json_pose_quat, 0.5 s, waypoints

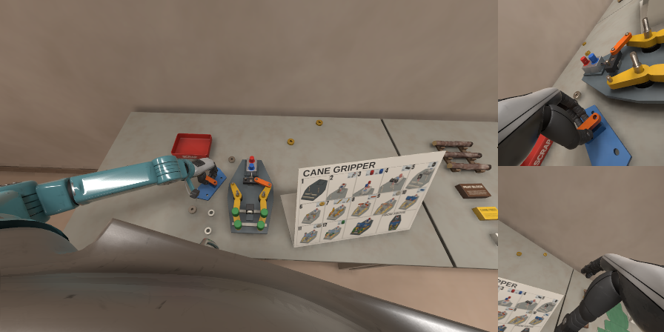R 426 -363 1297, 0 0 -100, 100 0 0, 96, tips 15 -12 123, 21 106 124, 4 106 125. L 395 252 812, 0 0 -100, -96 30 -1, 12, tips 15 -33 124, 24 -60 125, 7 -60 125. Base. Head 15 57. Camera 111 18 1427, 52 14 -84, 26 -97 0
{"right": {"position": [0.426, -0.363, 1.297], "rotation": [0.001, -0.707, -0.707, 0.000], "gripper": 0.096, "thumb": [0.015, -0.012, 0.123], "index": [0.021, 0.106, 0.124], "middle": [0.004, 0.106, 0.125]}, "left": {"position": [0.395, 0.252, 0.812], "rotation": [0.001, -0.593, 0.805, -0.002], "gripper": 0.012, "thumb": [0.015, -0.033, 0.124], "index": [0.024, -0.060, 0.125], "middle": [0.007, -0.060, 0.125]}, "base": [0.000, 0.000, 0.000], "head": [0.264, 1.001]}

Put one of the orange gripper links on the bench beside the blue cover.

{"right": {"position": [0.426, -0.363, 1.298], "rotation": [0.000, -0.707, -0.707, 0.000]}, "left": {"position": [0.394, 0.255, 0.805], "rotation": [0.001, -0.594, 0.804, -0.003], "gripper": 0.000, "thumb": [0.016, -0.045, 0.120], "index": [0.023, -0.054, 0.123], "middle": [0.006, -0.053, 0.122]}, "head": [0.262, 1.000]}
